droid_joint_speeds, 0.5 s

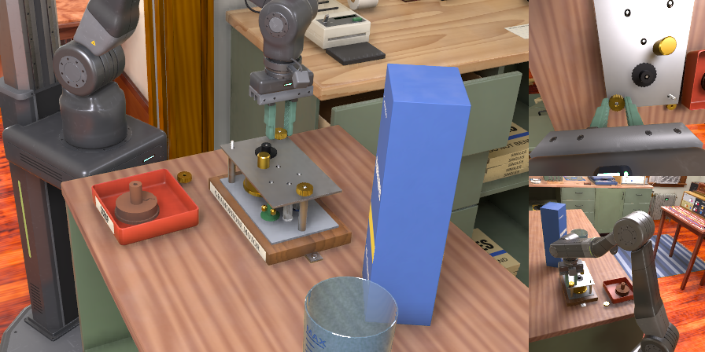R joints -12 30 81 0 69 -142, 555 42 122, 0 0 -100, -43 -90 0, 27. Torso joints 522. Base. Camera 1363 -1047 850, -52 68 -52, 78 63 3

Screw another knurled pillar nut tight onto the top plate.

[0.00, 0.00, 0.00, 0.00, 0.00, 0.68, 1.00, 0.000, 0.000, 0.000, 0.000]
